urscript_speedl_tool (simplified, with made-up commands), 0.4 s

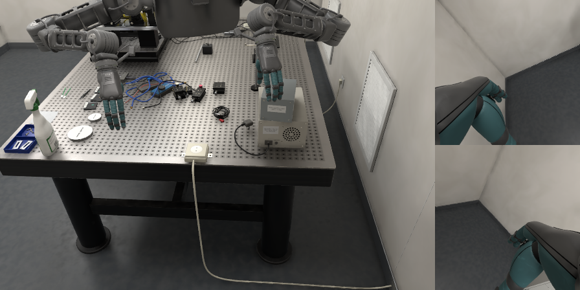R -325 595 941, 0 100 0, 21 0 -98, 96, tips 15 -12 123, 21 106 124, 4 106 125, -13 107 122. L 132 573 1034, 0 100 0, -21 0 98, 96, tips 15 12 123, 21 -106 124, 4 -106 125, -13 -107 122. Base. Camera 941, -2 61 79, 100 4 0

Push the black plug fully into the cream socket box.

right: speedl(in_tool([0.000, 0.000, 0.000, 0.00, 0.00, 0.00]), a=5)
right: rq_move(0)
right: set_thumb([0.000, 0.000, 0.000])
right: set_index([0.000, 0.000, 0.000])
right: set_middle([0.000, 0.000, 0.000])
right: set_ring([0.000, 0.000, 0.000])
left: speedl(in_tool([0.000, 0.000, 0.000, 0.00, 0.00, 0.00]), a=5)
left: rq_move(0)
left: set_thumb([0.000, 0.000, 0.000])
left: set_index([0.000, 0.000, 0.000])
left: set_middle([0.000, 0.000, 0.000])
left: set_ring([0.000, 0.000, 0.000])
set_base([-0.132, 0.042, 0.001])
